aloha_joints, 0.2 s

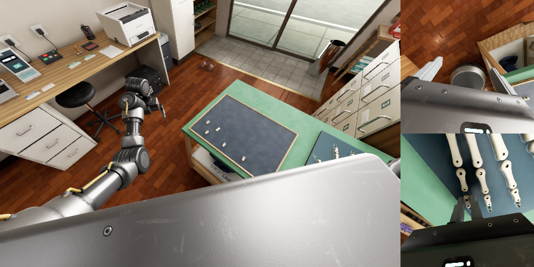R joints 91 105 -130 60 -55 18 123, 85 -825 47, 0 0 -100, 95 31 0, 15. L joints 38 -10 0 74 -20 -113 24, 614 154 70, 0 0 -100, 0 -100 0, 110. Torso joints 762. Base. Camera 116 -14 661, 50 -10 -86, -20 -98 0
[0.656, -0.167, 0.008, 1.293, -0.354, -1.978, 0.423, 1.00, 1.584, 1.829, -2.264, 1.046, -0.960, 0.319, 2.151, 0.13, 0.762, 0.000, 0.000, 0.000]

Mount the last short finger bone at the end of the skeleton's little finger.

[0.656, -0.167, 0.008, 1.294, -0.354, -1.978, 0.423, 1.00, 1.591, 1.827, -2.281, 1.043, -0.950, 0.324, 2.157, 0.00, 0.762, 0.000, 0.000, 0.000]
